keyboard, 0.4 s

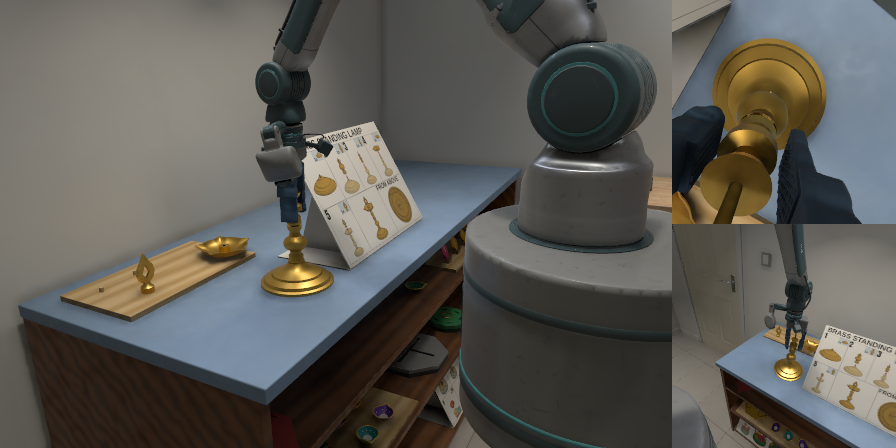R -97 290 995, -1 100 1, -20 1 -98, 42. Base. Camera 439, -1 30 95, 100 3 0

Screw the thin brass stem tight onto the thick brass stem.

> d16 w5 q48
